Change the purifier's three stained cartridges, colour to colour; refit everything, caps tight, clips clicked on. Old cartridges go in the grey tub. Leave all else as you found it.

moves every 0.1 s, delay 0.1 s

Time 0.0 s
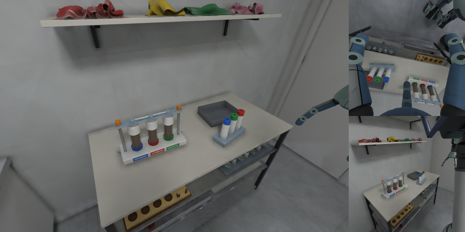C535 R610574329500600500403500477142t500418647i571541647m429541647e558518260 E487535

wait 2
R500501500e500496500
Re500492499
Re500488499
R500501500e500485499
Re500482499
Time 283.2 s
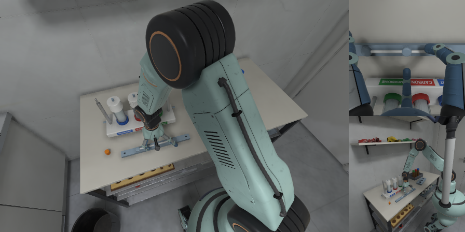C555 R479675331500600500402500522102t500405641i543524647m472517647e508536303 E481555

Rt500503501i504503499
Rt500506503
Rt500507503
Rt500507503
Rt500506502
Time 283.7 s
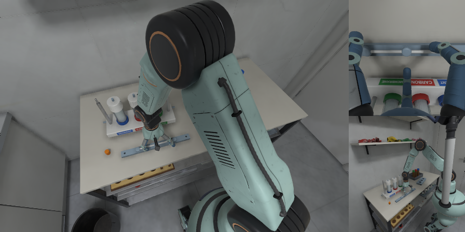C555 R479675331500600500402500522099t500413644i546527646m473516647e508536303 E481555

Rt500506502
Rt500506502
Rt500506502
Rt500506501
R500502500t500506501
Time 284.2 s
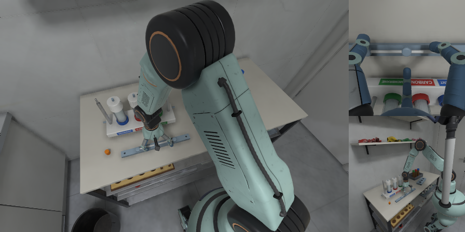C555 R479675331500600500402500522093t500422647i547527646m473516647e508536303 E481555

R500511500t500506501
R500521500t500507501
R500523501t500506500
R500518500t500506500
R501510500t500506500
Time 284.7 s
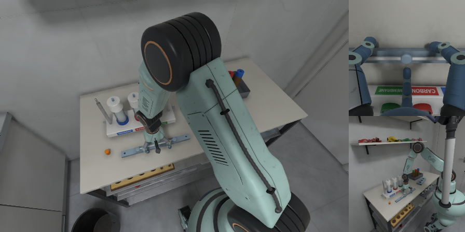C555 R479685331500600500402500522087t500432648i547527646m473516647e505542307 E481555

Rt500507500
Rt500506499
R500500499t500506499
Rt500514500i492495500m504497501
Rt500517500
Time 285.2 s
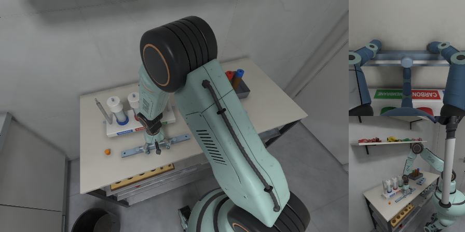C555 R479685331500600500402500522078t500443648i545526646m473516647e504543308 E481555

Rt500515499i492495500
Rt500509499i494497500m504497501
Rm504498501
Rm504498501
Ri499499500m504498501
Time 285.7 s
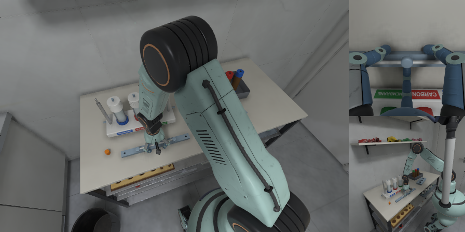C555 R479685331500600500402500522056t500459647i537521646m479512648e504543308 E481555

Rm504498501
R500501500m505497500
Rm505497499
Rt500500499i499500500m505497499
Ri498500500
Rt500501499i497500501
Ri496501500
R500501499t500502500i495501501
R500499500t500502501i495501500
R500496500
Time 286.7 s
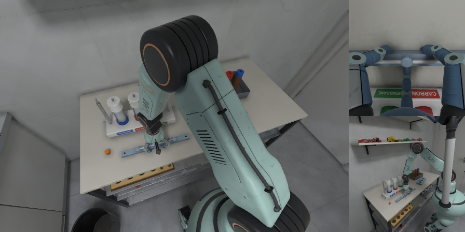C555 R479685331500600500402500522054t500459646i535521647m480511650e505542307 E481555

R500492500t500500501i501500499
R500490500t500499500i503499498
R500489500t500499499i504499498m505497499
R500493500m505497499
Rt500501498i500501499
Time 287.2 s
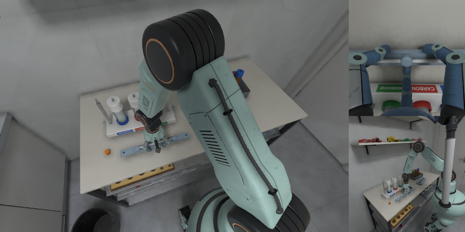C555 R479680331500600500402500522055t500458647i539520646m482510650e506539305 E481555

Rt500502498i497502500
hold
R500500500
R500505500
R500510500
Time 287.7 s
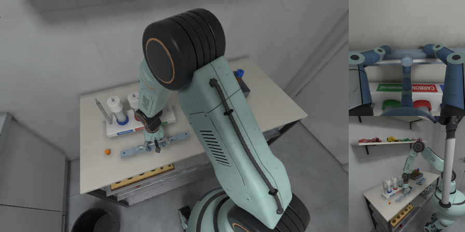C555 R479681331500600500402500522055t500459645i538521646m481511651e506540306 E481555

R500511500502500501500
R500509499504500501500
R501505499505500501500
R501502499504500501500
R500502499504500501500t500501503i496499502
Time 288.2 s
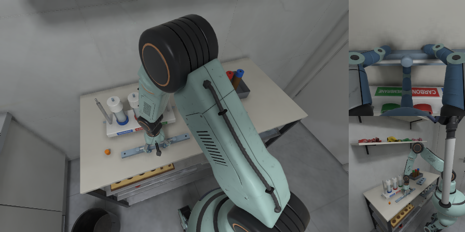C555 R479685331499600506402497522055t500459645i538521646m482511650e504542306 E481555

R500503499503500501500t500504503i495499502
R500502499502500501500t500504503i495500502m505497499
R500502500t500504502
Rt500502501i497500501
Rt500500499m507496498
